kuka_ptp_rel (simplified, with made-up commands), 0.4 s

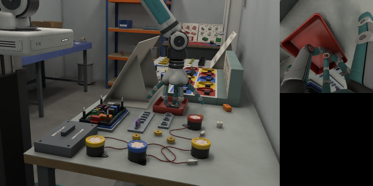R joints -14 54 88 0 37 104, 633 142 828, 1 0 -100, 0 -100 0, 26, tips 0 -21 146, 109 -35 132, 12 17 147, -13 17 146, -108 -35 133. Torso joints 734. Base. Camera 761 -900 1168, -24 93 -28, 97 26 4

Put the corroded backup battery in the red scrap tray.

PTP_REL {A1 0.00, A2 -1.17, A3 0.37, A4 0.01, A5 0.80, A6 -0.01}
GRIP(26.6)
SET_index({index_x 1.5, index_y -0.1, index_z -0.7})
SET_little({little_x -2.1, little_y -0.8, little_z -2.8})
